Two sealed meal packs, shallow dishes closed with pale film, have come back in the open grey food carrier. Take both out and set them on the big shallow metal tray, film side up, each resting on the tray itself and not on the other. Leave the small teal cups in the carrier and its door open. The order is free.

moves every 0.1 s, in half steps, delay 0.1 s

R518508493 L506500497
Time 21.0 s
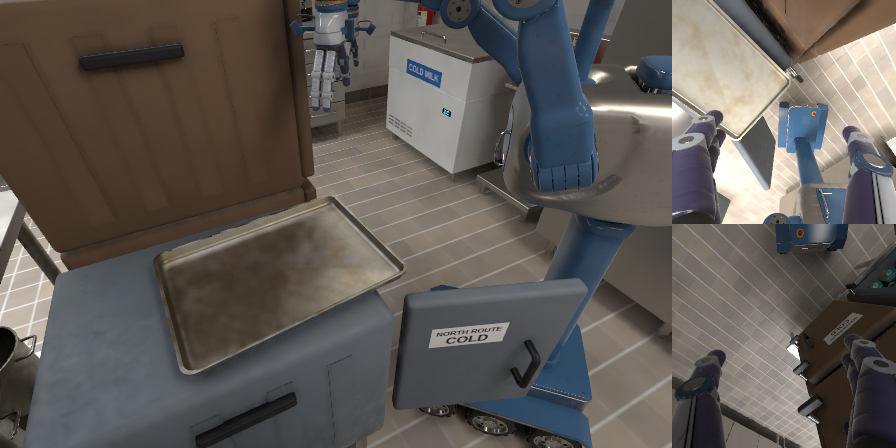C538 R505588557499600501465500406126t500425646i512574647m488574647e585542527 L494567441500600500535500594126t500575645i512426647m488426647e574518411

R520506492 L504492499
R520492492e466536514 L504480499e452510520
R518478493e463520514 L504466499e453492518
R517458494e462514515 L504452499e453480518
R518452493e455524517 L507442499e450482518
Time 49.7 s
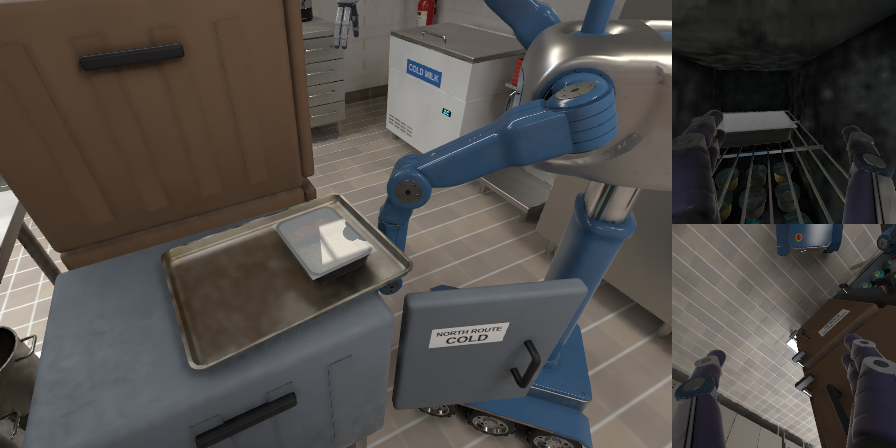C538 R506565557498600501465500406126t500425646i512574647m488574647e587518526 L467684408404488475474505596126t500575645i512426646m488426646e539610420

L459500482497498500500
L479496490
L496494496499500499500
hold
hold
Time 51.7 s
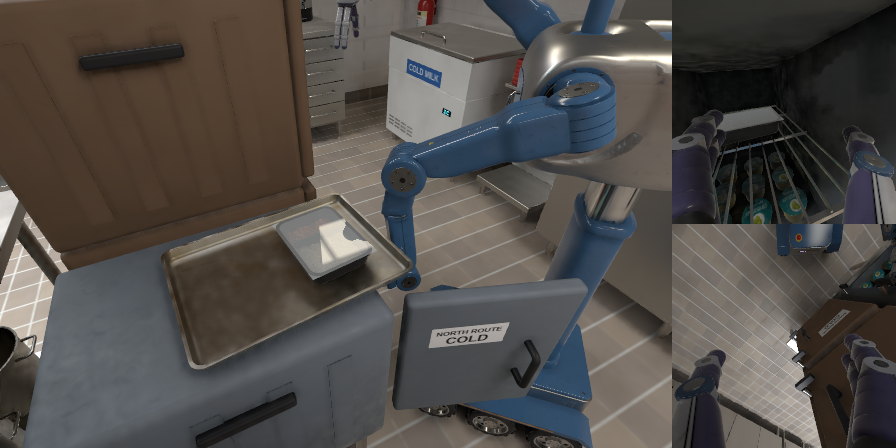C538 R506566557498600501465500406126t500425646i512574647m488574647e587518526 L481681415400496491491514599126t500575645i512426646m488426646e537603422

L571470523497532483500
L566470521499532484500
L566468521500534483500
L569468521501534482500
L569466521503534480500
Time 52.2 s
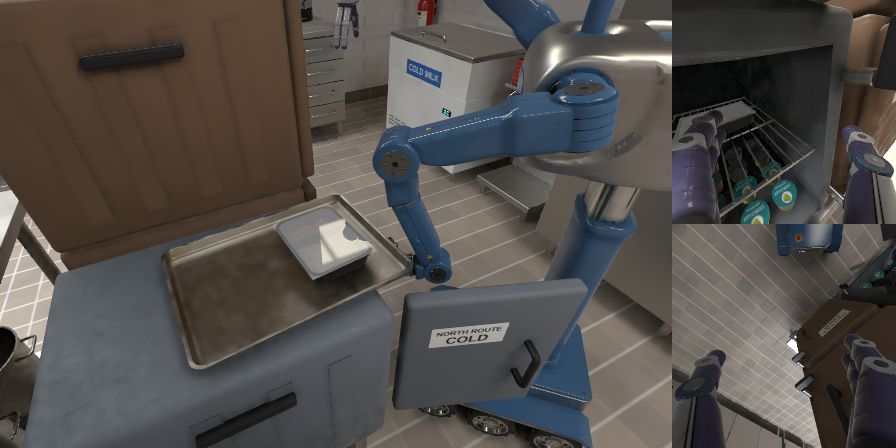C538 R506566557498600501465500406126t500425646i512574647m488574647e587518526 L499674423403513519521514597126t500575645i512426646m488426646e531592420

L574462523504536482500
L578456524506536483500
L583452524507536484500
L586446524510534490500
L583440521510532496500
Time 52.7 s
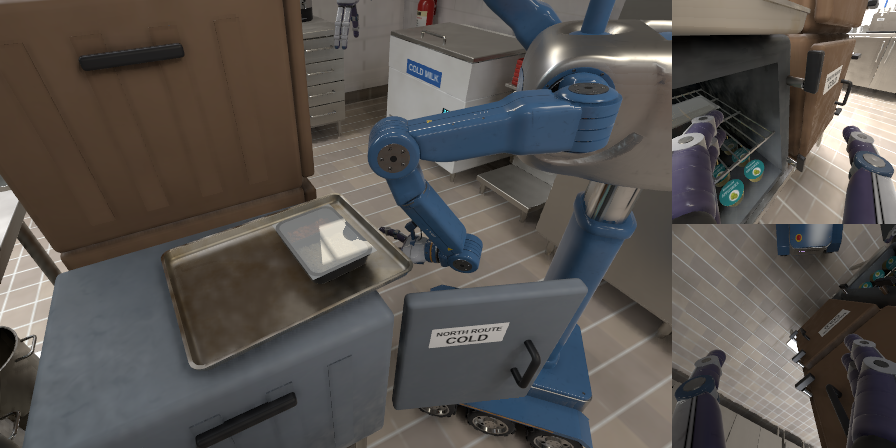C538 R506566557498600501465500406126t500425646i512574647m488574647e587518526 L518663430416526547550505587126t500575645i512426646m488426646e527582408

L574428517511530506500
L558424510511524511500
L531430500510516516500
L508446492507510516500
L492470486503504511500
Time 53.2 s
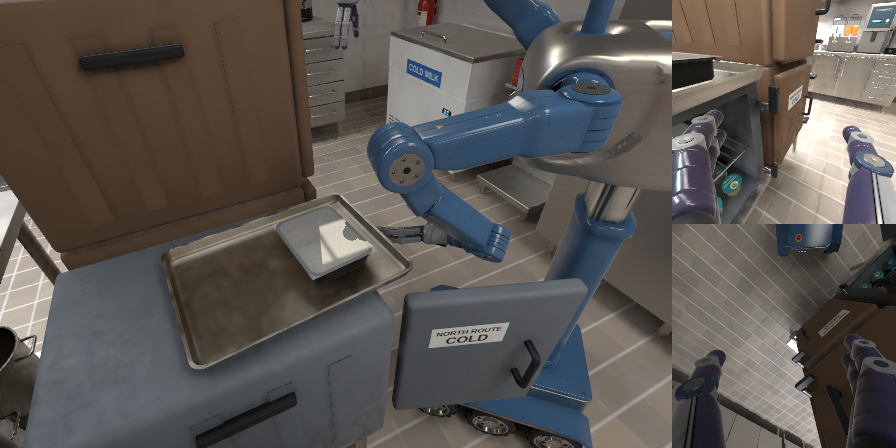C538 R506566557499600501465500406126t500425646i512574647m488574647e587518526 L531646433424517563564502576126t500575645i512426646m488426646e526577388

L484488484
L483498486
L484500484
L484498484
L484498484
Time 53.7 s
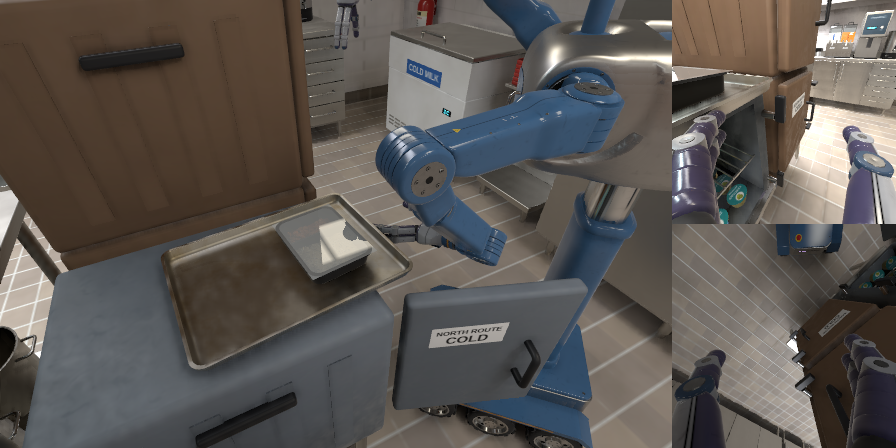C538 R506566557498600501465500406126t500425646i512574647m488574647e587518526 L527643430424514564565504576126t500575645i512429648m488426646e530572372

L484498487i500495498
L487500487500502500500i500494498
L493500490
Li500493497
Li500493497
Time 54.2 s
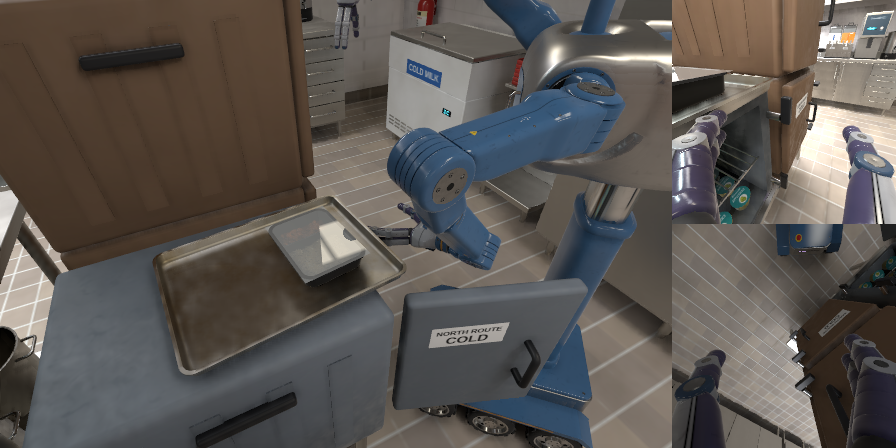C538 R506566557498600501465500406126t500425646i512574647m488574647e587518526 L523643428425514565566504575126t500575645i512429648m488426646e533569363

Li500492497
L506498497
L518498504i500491497
L530506513500500497500
L524536513500496492500i500498499
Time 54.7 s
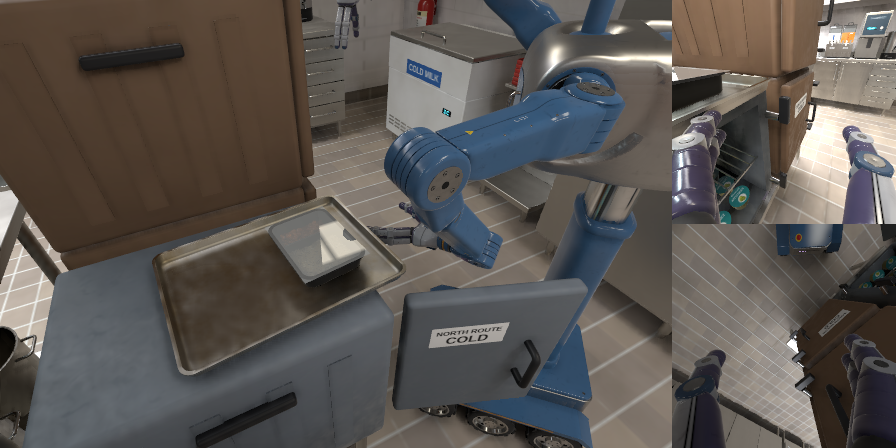C538 R506565557498600501465500406126t500425646i512574647m488574647e587518526 L525643429425514564565503576126t500575645i512422645m488426646e532570365

L504568504497490486500i500504501
L475578494496484490500
L448576484493476496500i500503501
L431566476493472504500
L422558473492468508500
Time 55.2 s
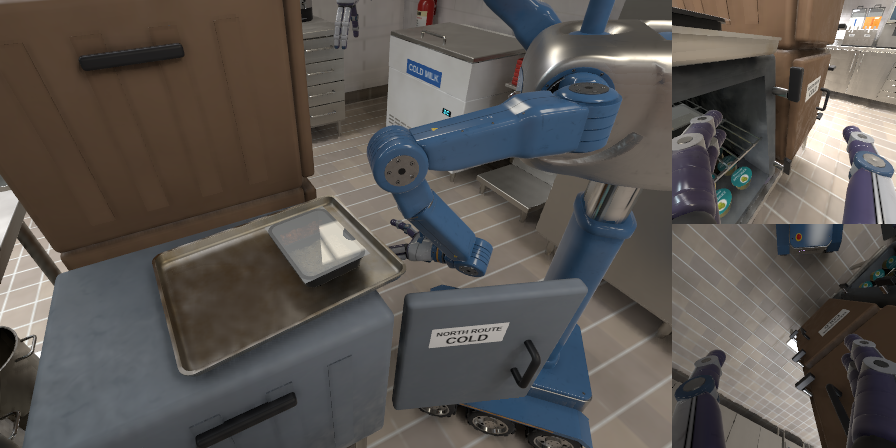C538 R506565557498600501465500406126t500425646i512574647m488574647e587518526 L519661429419521554556502583126t500575645i512425646m488426646e526581393

L419550473491466514500
L424542474493466516500
L427538474494466517500
L431536473496466518500
L432532474496466518500
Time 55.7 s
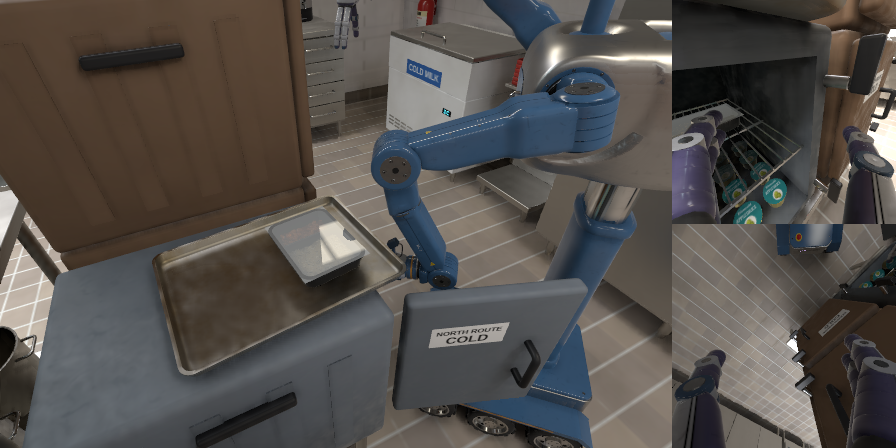C538 R506565557498600501465500406126t500425646i512574647m488574647e587518526 L499673422405511529530512595126t500575645i512426646m488426646e529590410

L435530474499466518500
L434528476500466517500
L432526474501464516500
L425526470503464514500
L421524466501466513500
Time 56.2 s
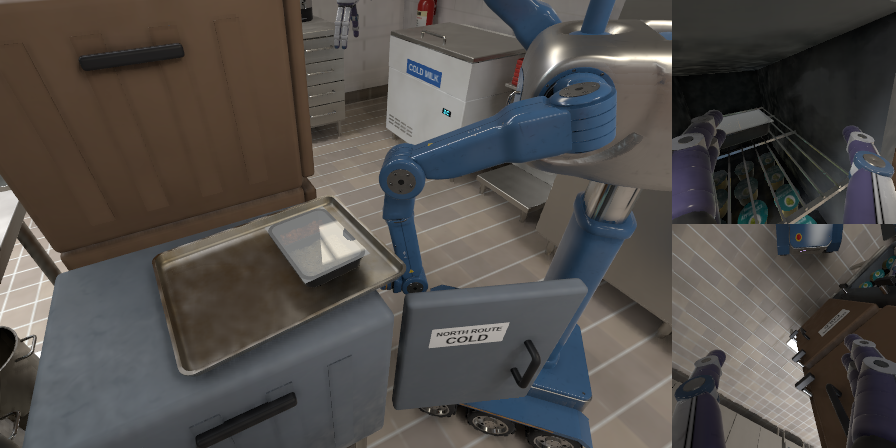C538 R506565557498600501465500406126t500425646i512574647m488574647e587518526 L481681415400494500499515599126t500575645i512426646m488426646e535602418

L415520463503472508500
L414514462506478506500
L427508466
L443502474503494500500
L463498483
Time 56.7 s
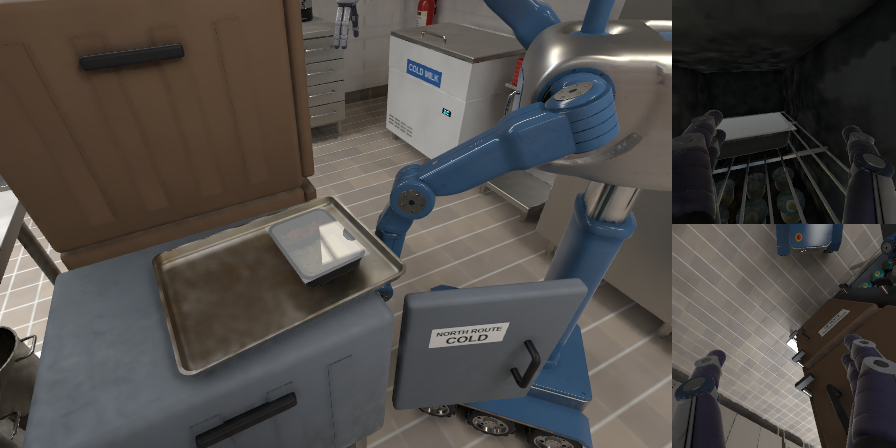C538 R506565557498600501465500406126t500425646i512574647m488574647e587518526 L460686407403487482480511597126t500575645i512426646m488426646e540613415

L483494489
L494494492
hold
hold
hold
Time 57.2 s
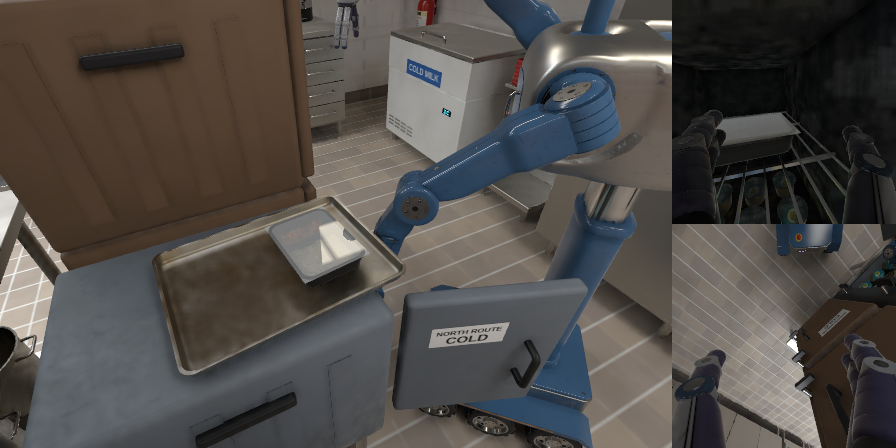C538 R506565557498600501465500406126t500425646i512574647m488574647e587518526 L456686405403488481479511597126t500575645i512426646m488426646e542616413

hold
L492498492497500494500
L476504487494500492500
L466506483490500490500
L469506483490500490500
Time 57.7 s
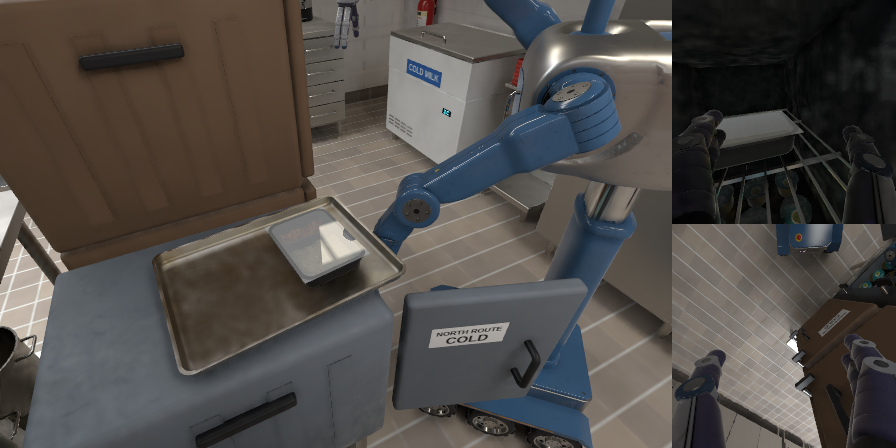C538 R506566557498600501465500406126t500425646i512574647m488574647e587518526 L451688404402491481480514597126t500575645i512426646m488426646e542617412

L480506486494500489500
L497506492497500489500
L507506496501502487500
L511506497501502487500
L516506496503500489500m500501501
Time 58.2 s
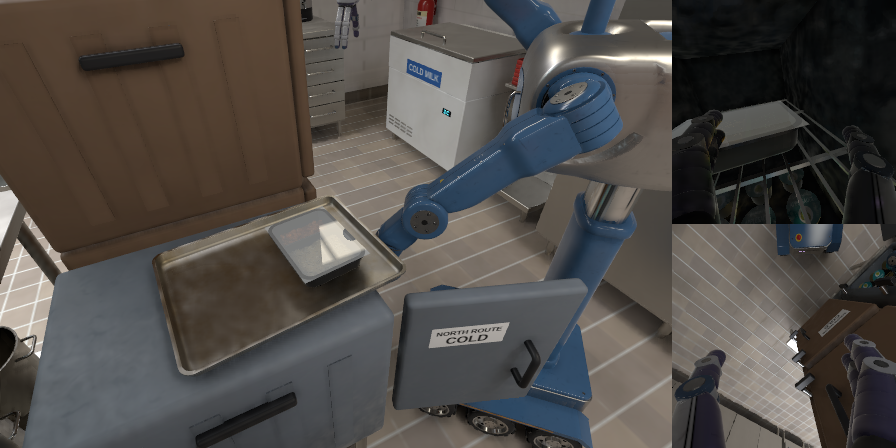C538 R506565557498600501465500406126t500425646i512574647m488574647e587518526 L446693402402499482482520596126t500575645i512426646m488425646e546622408

L520508497
L527508499506500494500m500503502
L535508504506500494500m500504502
L544508507m500505502
L551508511508498497500m500506502
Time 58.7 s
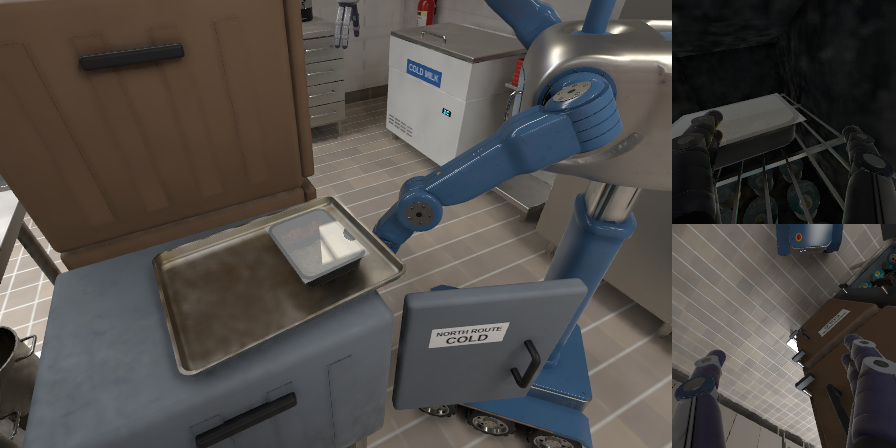C538 R506565557498600501465500406126t500425646i512574647m488574647e587518526 L448694403402503483484523596126t500575645i512426646m488423645e543618410

L555508513
L557508517508498497500m500507502
L559510520508500497500m500507502
L564510521510500496500m500507503
L566512521m500508503
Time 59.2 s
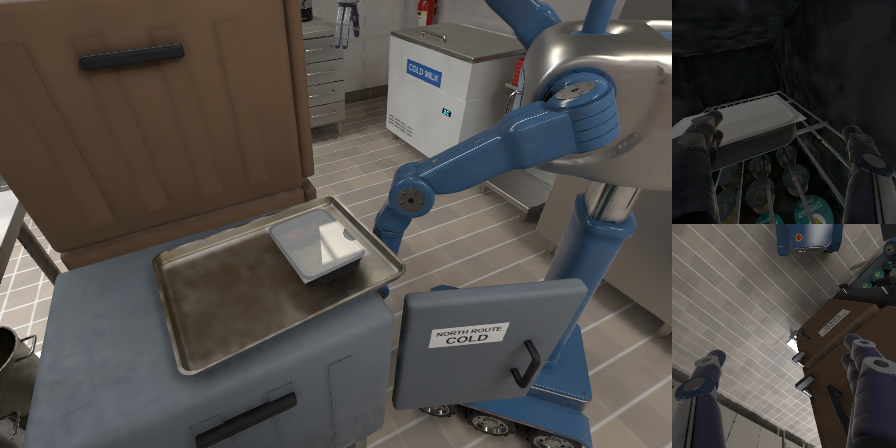C538 R506565557498600501465500406126t500425646i512574647m488574647e587518526 L460694408401505484486523596126t500575645i512426646m488424645e539612414

L568512523510498496500
L568512523510500496500m500508503
L568512523510500496500m500509503
L568512523510498496500
L568512523510498496500
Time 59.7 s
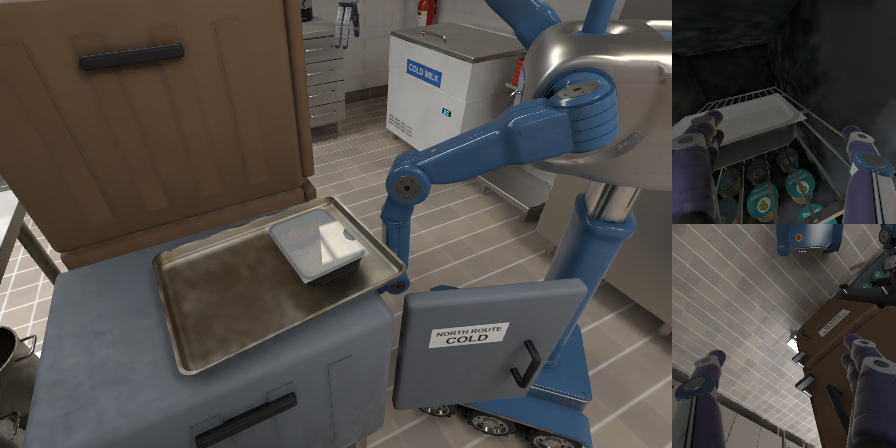C538 R506565557498600501465500406126t500425646i512574647m488574647e587518526 L474693415401508486488523597126t500575645i512426646m488424646e538608421

L565512523510498496500m500509503
L562512520510498496500m500510504
L549512516510498496500
L534512509
L520512503
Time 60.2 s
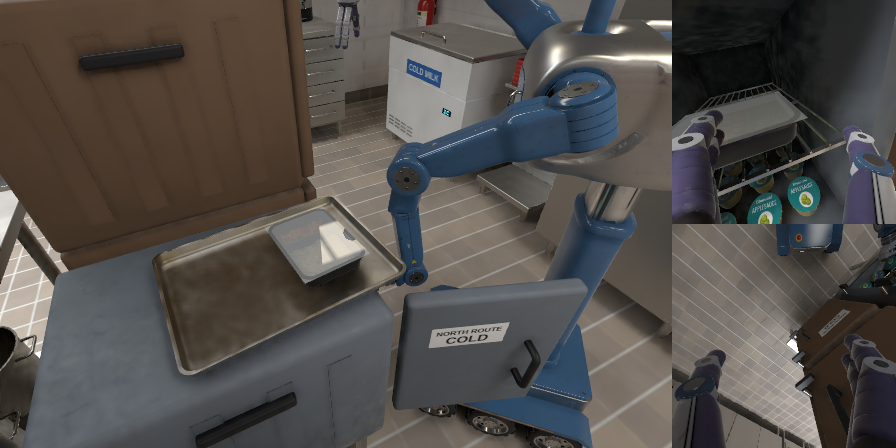C538 R506565557498600501465500406126t500425646i512574647m488574647e587518526 L486694420401510487489523597126t500575645i512426646m488424646e540607427

L514512500
Lm500511503
hold
L511508497t500494500i500507500m500512502
L513492499510498499500t500488500i500513500m500514501
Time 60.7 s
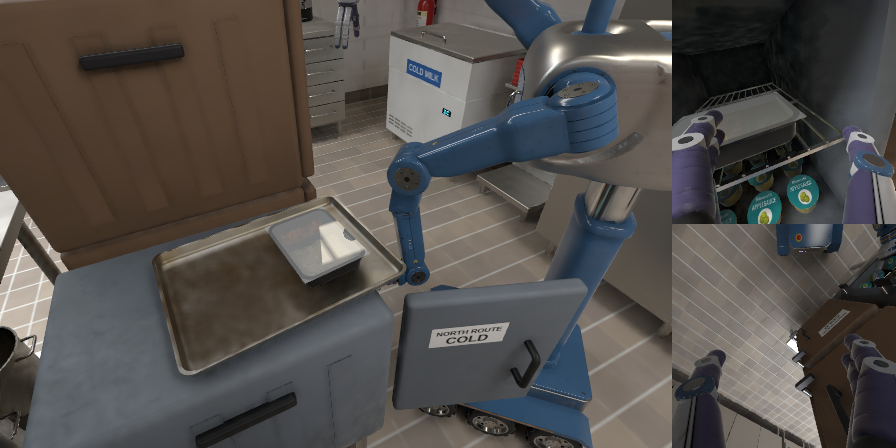C538 R506565557498600501465500406126t500425646i512574647m488574647e587518526 L487694420401510487489523597126t500575645i512426646m488425646e541607428

L516474496507498499500t500488500i500512500
L528472492492502500500t500490500i500511500m500513500
L545480483476504501500t500493500i500512500m500511500
L550494479466504500500t500495500i500512500m500511500
L544502479463504500500t500495500i500512500m500511500
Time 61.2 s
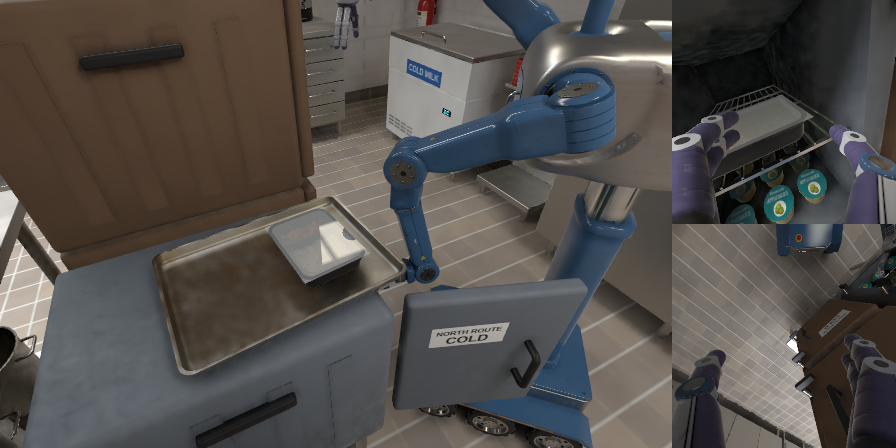C538 R506566557499600501465500406126t500425646i512574647m488574647e587518526 L494689418401510488492534594098t500559646i512445647m488444647e539603429

L533506482463502497500t500494500i500505500m500511500
L525508483462500493500t500493500i500505500m500504500
L516508487462498490500t500492500i500504500m500504500
L510510487463496489500t500497500i500501500m500501500
L504510490465494487500t500495500i500507500m500508500
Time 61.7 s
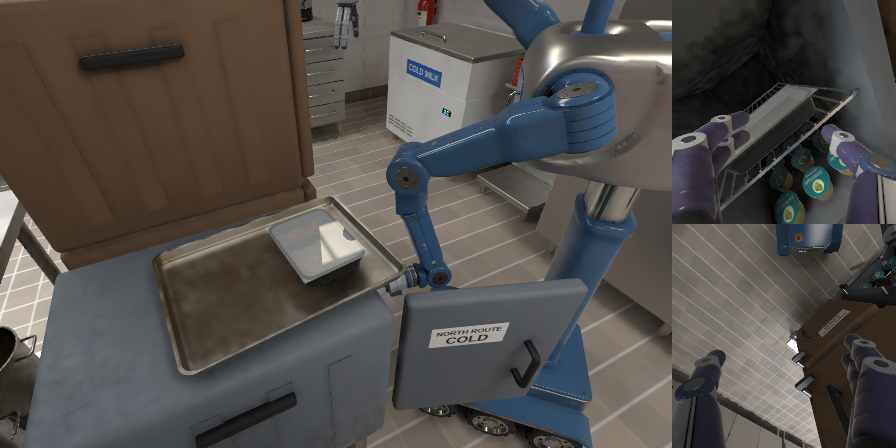C538 R506566557498600501465500406126t500425646i512574647m488574647e587518526 L500692414402512485496564577078t500550646i512455647m488454647e541606429

L501510490465494487500t500498500i500501500m500502500
L500510492463494486500t500496500
L499510490463494486500t500492499i500505499m500505499
L499510490463494489500t500482498i500513499m500513499
L500510492465494487500t500500499i500498500m500498500
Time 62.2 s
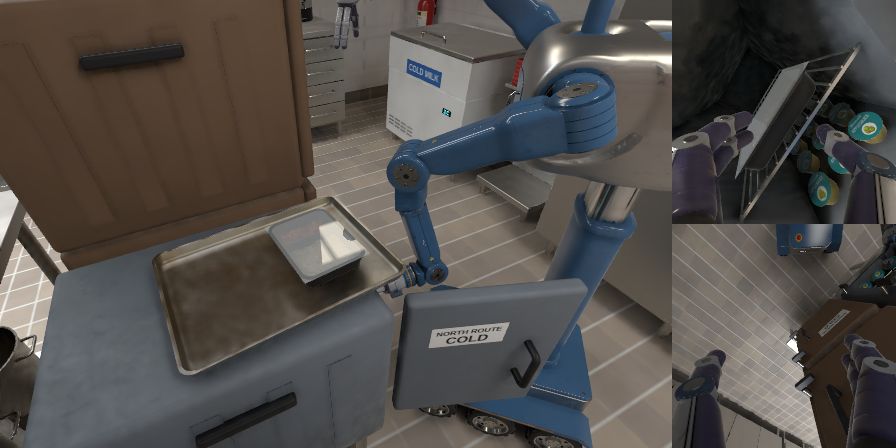C538 R506566557498600501465500406126t500425646i512574647m488574647e587518526 L500695411405517475502585552066t500543646i512459646m488460646e541606430

L501510490463494486500t500505500
L500510492463494486500
L500512492463494486500
L496510490465494487500i500499500
L480510480469494489500
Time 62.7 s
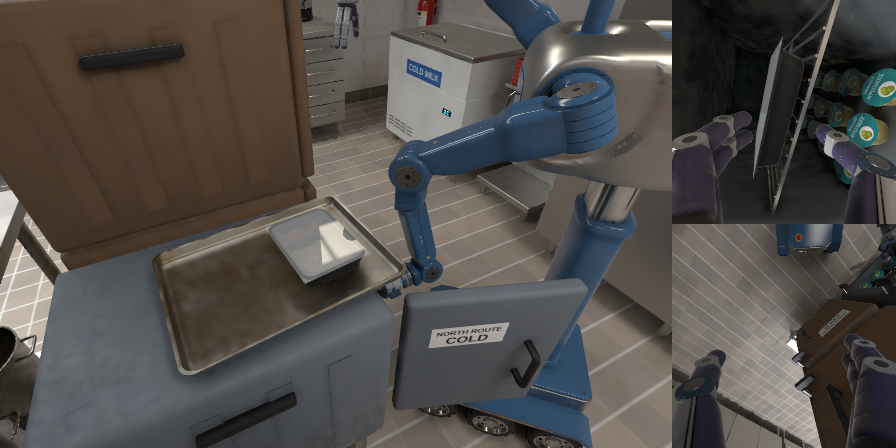C538 R506566557498600501465500406126t500425646i512574647m488574647e587518526 L499698409408518465511597521071t500544645i512456647m488457647e543607432

L462506473475496491500
L445504470
L439502467496498499500
L445504470
L458512477
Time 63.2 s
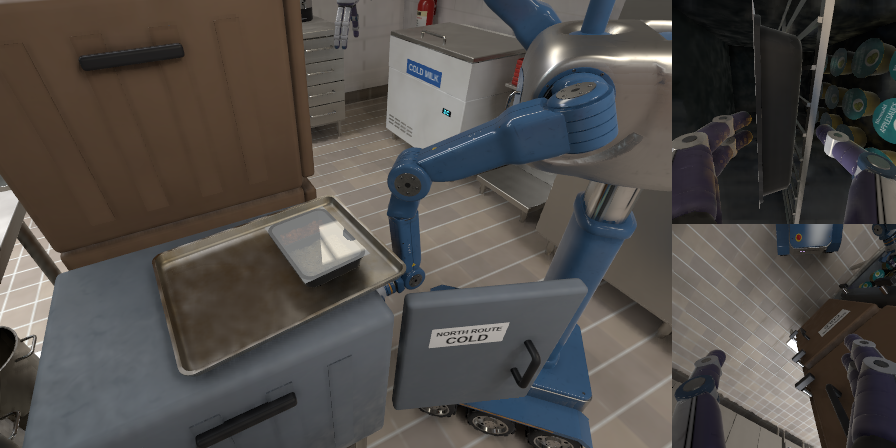C538 R506565557498600501465500406126t500425646i512574647m488574647e587518526 L487700402410517459515599507071t500545645i512456647m488456647e541609426

L477520486
L496524496
L517522503
L530518507500502497500i500505500m500505500
L542512511i500509500m500509500
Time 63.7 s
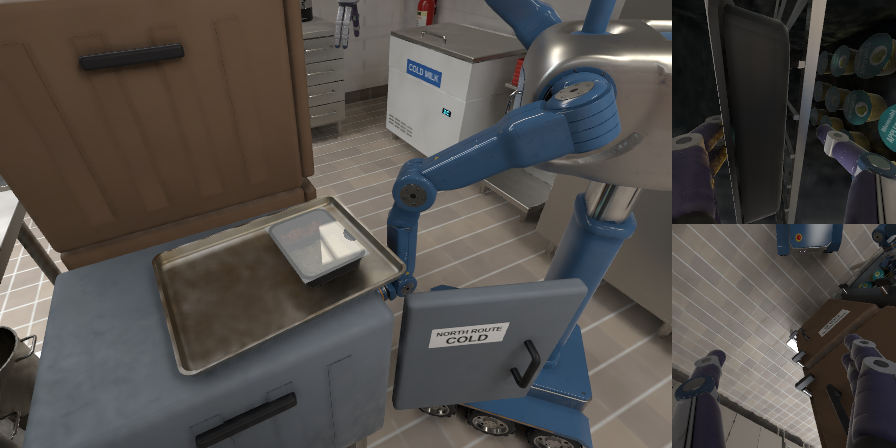C538 R506565557498600501465500406126t500425646i512574647m488574647e587518526 L483704401410516459514599507080t500545645i512448646m488448646e543614422

L548508514i500513500m500513500
L551506514i500516500m500516500
L549506513501500499500i500518500m500518500
L541506510i500519500m500519500
L530508507i500520499m500520499
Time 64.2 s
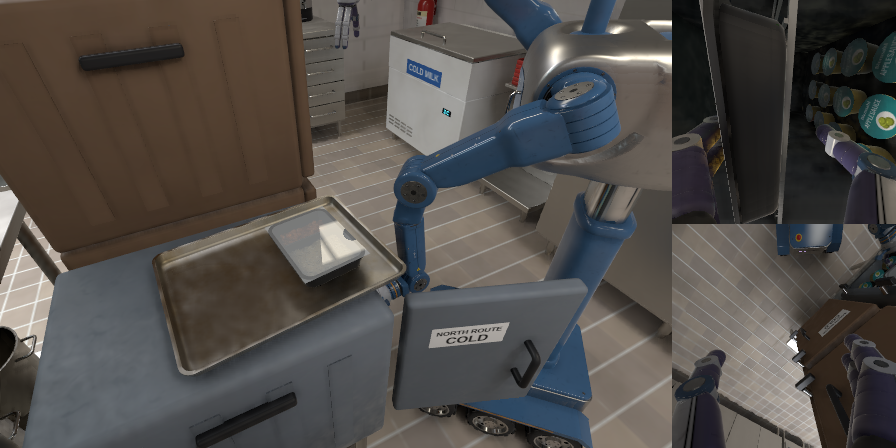C538 R506565557498600501465500406126t500425646i512574647m488574647e587518526 L493705404410516460515599507081t500545645i512447646m488447646e544614426

L520508503i500522499m500522499
Li500523499m500523499
L513510499i500524499m500524499
Li500525498m500525498
Li500526498m500526498
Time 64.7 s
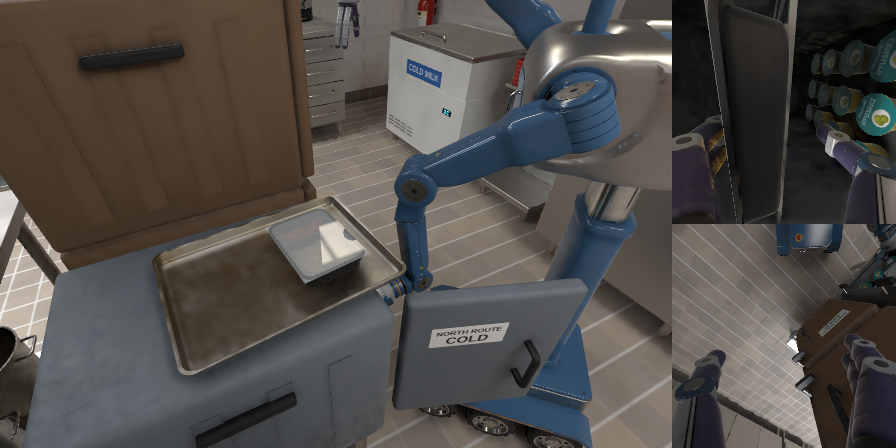C538 R506565557498600501465500406126t500425646i512574647m488574647e587518526 L495704405410516460514599507079t500545645i512449646m488449646e545614427

Li500527498m500527497
Li500528497m500528497
Li500529497m500529497
Lm500529496
Li500530496m500530496
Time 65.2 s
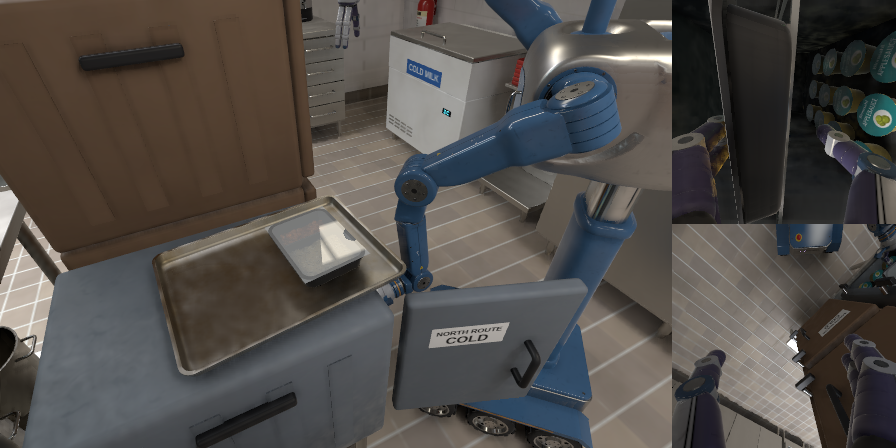C538 R506565557498600501465500406126t500425646i512574647m488574647e587518526 L494704405410516460514599507077t500545645i512451646m488451646e545614427

Li500530496m500530496
Li500531496m500531496
L514514500t500495500i500515499m500515499
L514504500499502499500t500488500i500504500m500504500
L514492500499502501500i500501500m500501500
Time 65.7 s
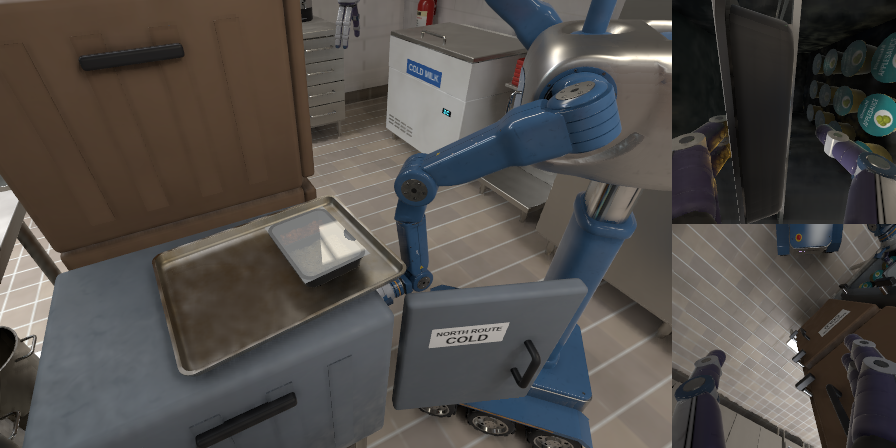C538 R506565557498600501465500406126t500425646i512574647m488574647e587518526 L495704405410516460514599507074t500543645i512452647m488452646e545614427

L511480500497500506500t500489500i500501500m500501500
L511472503497498508500t500489500
L513478504t500488500i500499500
L513488504t500498499i500504500m500504500
Lt500490497i500514500m500514500
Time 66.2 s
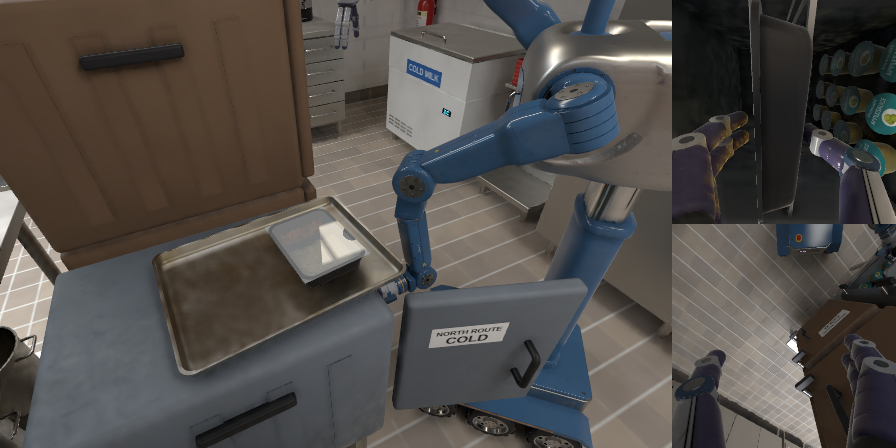C538 R506566557499600501465500406126t500425646i512574647m488574647e587518526 L497699406409512460511599505055t500525645i512452647m488453646e544612429

Lt500497500i500511500m500510500
Li500512500m500512500
Lt500504501i500512500m500512500
Li500512500m500512500
Li500508500m500508500
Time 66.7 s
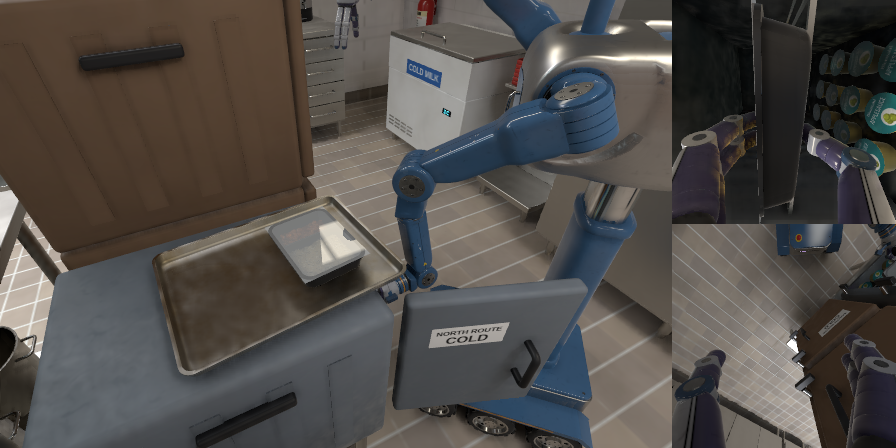C538 R506566557498600501465500406126t500425646i512574647m488574647e587518526 L497699406409511460510599505039t500524645i512468647m488468647e545612429

Lt500487496i500507498m500507498
Lt500475491i500515495m500515495
Lt500469486i500522492m500522492
Lt500472488
Lt500472487i500525492m500524492
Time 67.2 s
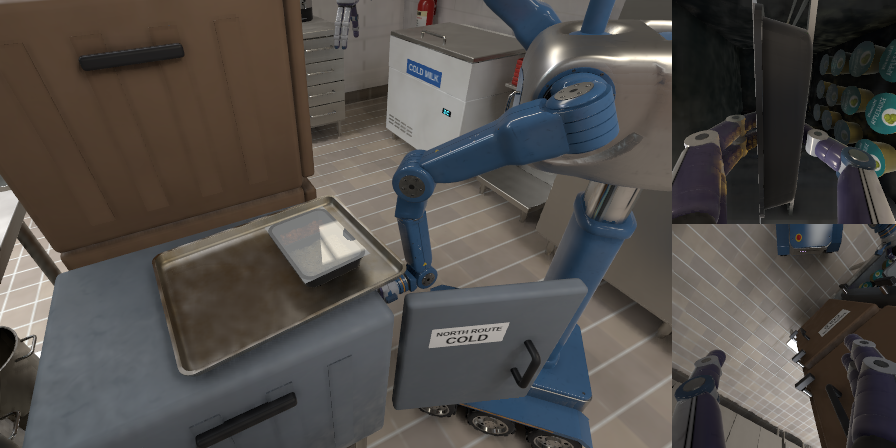C538 R506566557498600501465500406126t500425646i512574647m488574647e587518526 L497699406409511460510599505034t500521645i512470646m488470646e545612429

Lm500524493
hold
hold
hold
hold
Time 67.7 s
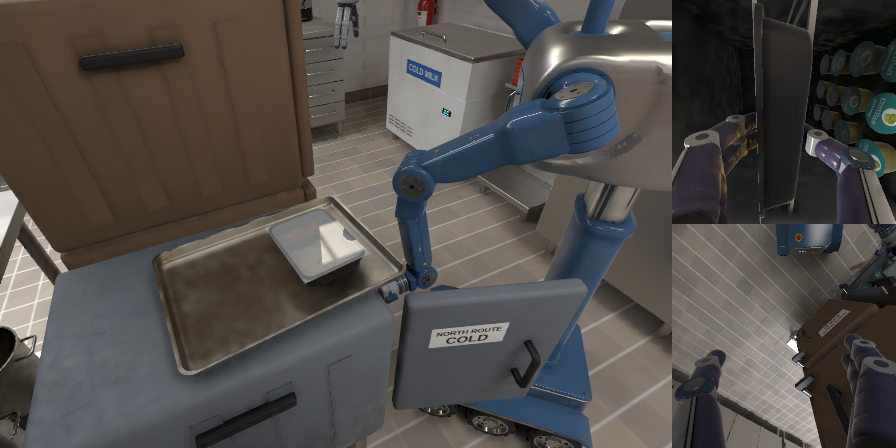C538 R506566557498600501465500406126t500425646i512574647m488574647e587518526 L497699406409511460510599505034t500521645i512470646m488470646e545612429

hold
hold
hold
hold
hold
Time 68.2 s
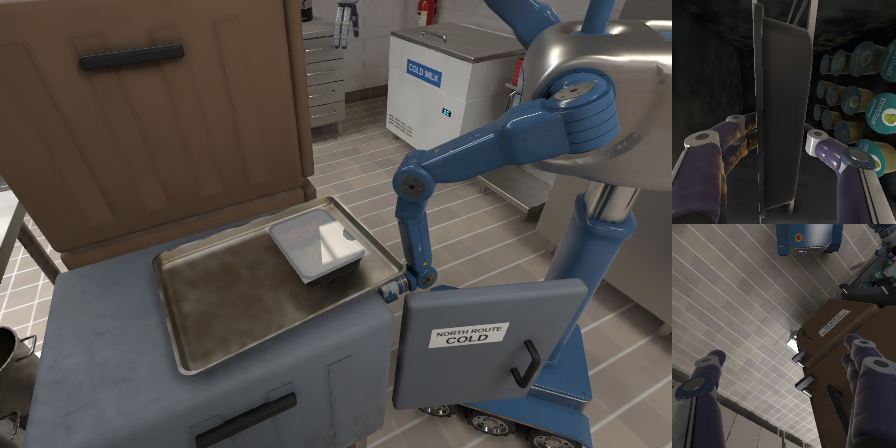C538 R506566557498600501465500406126t500425646i512574647m488574647e587518526 L497699406409511460510599505034t500521645i512470646m488470646e545612429

L504496499500500500500
L503488500499500501500
L503480500499500504500
L503476500497500506500
L504480499
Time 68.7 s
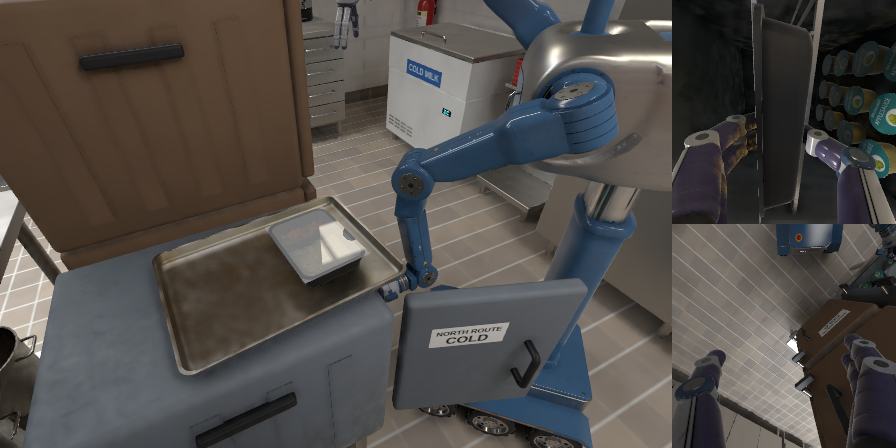C538 R506566557498600501465500406126t500425646i512574647m488574647e587518526 L497697406409510460509600504034t500521645i512470646m488470646e544611429

L503486500
L501492499500500503500
hold
hold
L521488507500504503500
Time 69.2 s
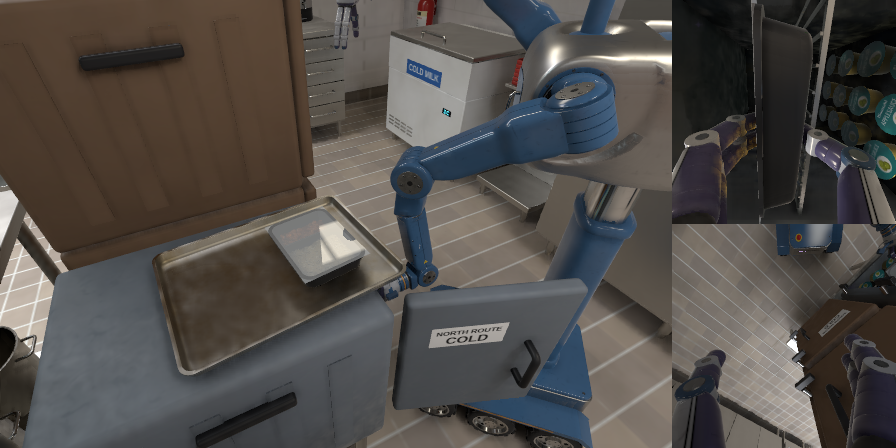C538 R506566557498600501465500406126t500425646i512574647m488574647e587518526 L497696406409508460508600503034t500521645i512470646m488470646e544610430

L542480517500508503500
L568474528499516501500
L586472538500522500500
L596478551500528500500
L592488564500532500500
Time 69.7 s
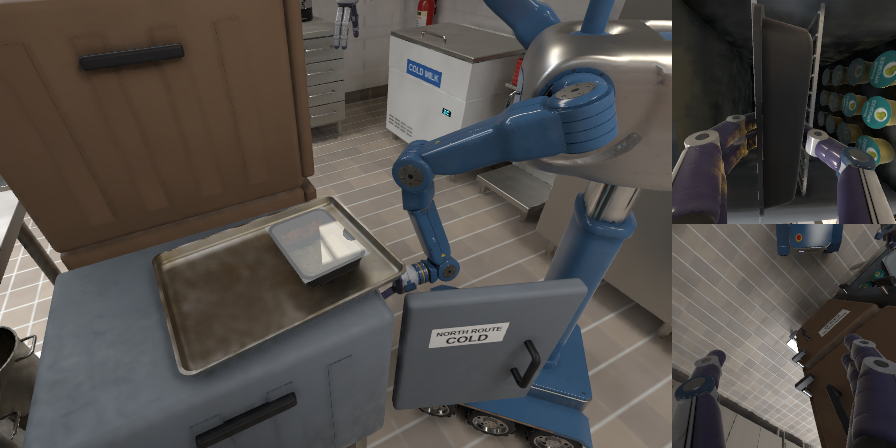C538 R506566557498600501465500406126t500425646i512574647m488574647e587518526 L512691413404509472509600503034t500521645i512470646m488470646e546609435

L569498581499536499500
L542504593500538497500
L521506595500540497500
L511506593500540497500
L508502585500540497500
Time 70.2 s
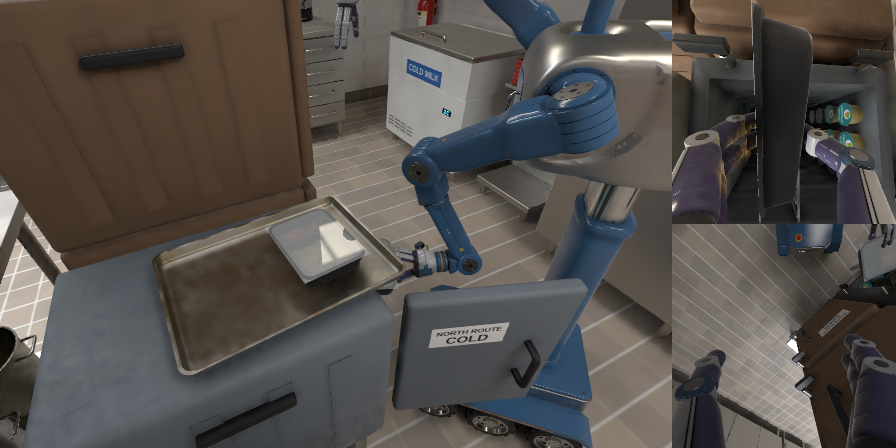C538 R506566557498600501465500406126t500425646i512574647m488574647e587518526 L524691436401512505512599499034t500521645i512470646m488470646e553611443

L511500579500540497500
L515496575499542499500
L520492571500542500500
L518484561501542501500
L515478552501542501500
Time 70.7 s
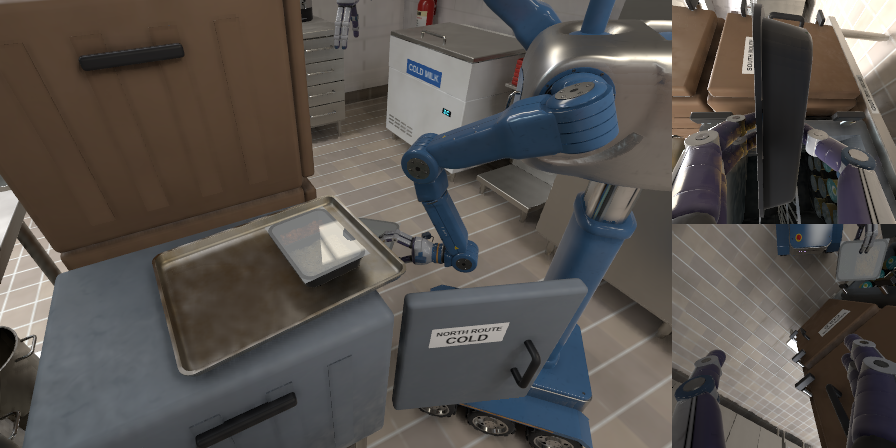C538 R506566557498600501465500406126t500425646i512574647m488574647e587518526 L528691457409515538514599494034t500521645i512470646m488470646e553609444

L511470545501542501500
L513464538503542503500
L514452531503542503500
L514440523504540504500
L511418511503540506500
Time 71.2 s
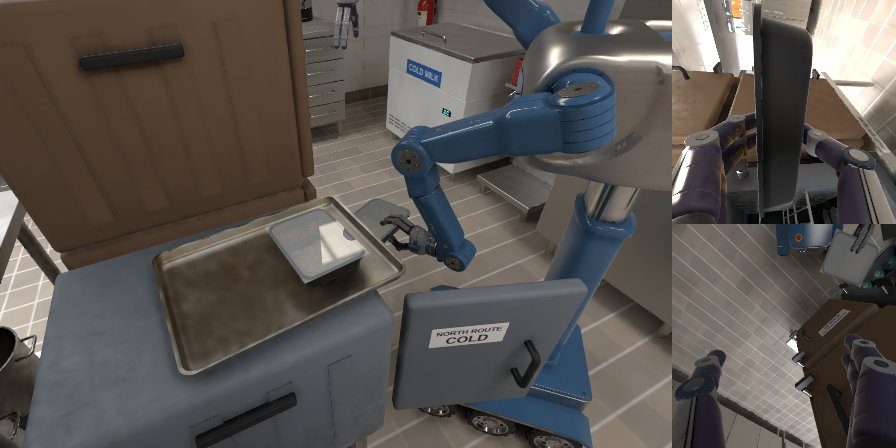C538 R506566557498600501465500406126t500425646i512574647m488574647e587518526 L531682468428514568511599491034t500521645i512470646m488470646e546603441

L508400500503536506500
L504386487503530506500
L503384477504522504500
L499382470504514504500
L492382466
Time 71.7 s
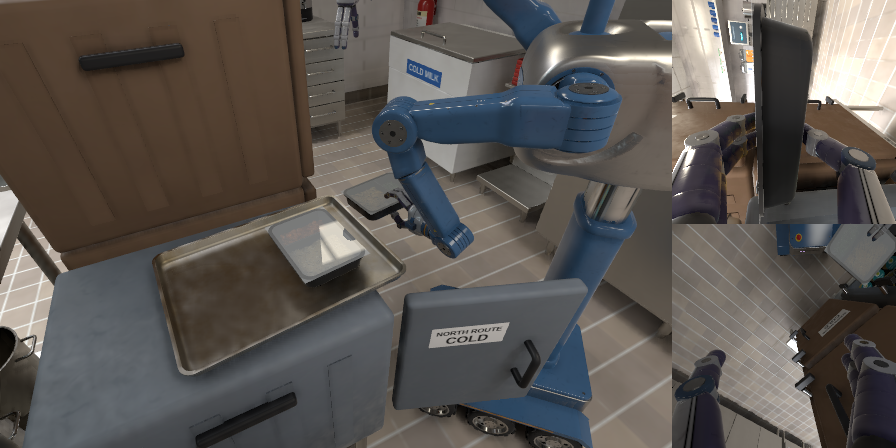C538 R506566557498600501465500406126t500425646i512574647m488574647e587518526 L533656466447512584506599490034t500521645i512470646m488470646e533581432

L482388459504498504500
L473396453503492503500
L459402445503486503500
L448414439503480506500
L438434432504474504500
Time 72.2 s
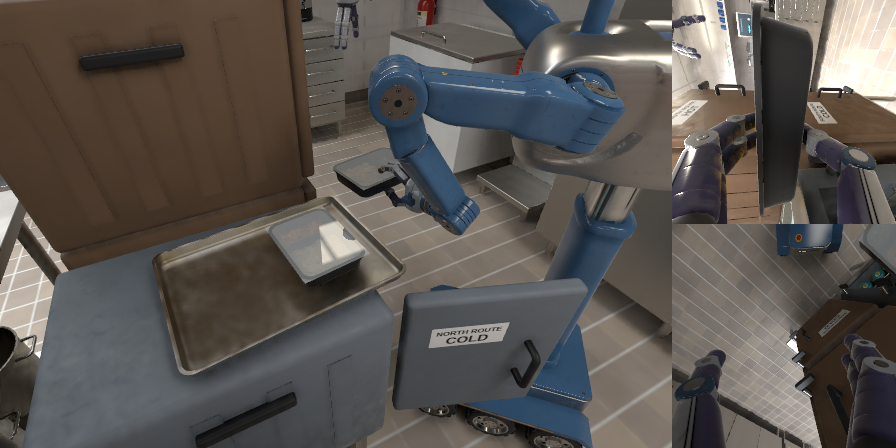C538 R506566557499600501465500406126t500425646i512574647m488574647e587518526 L525630455442510581505599491034t500521645i512470646m488470646e527554404

L429446424504470501500
L427454418506466503500
L428458414507464504500
L432458415507460504500
L434458419506460503500
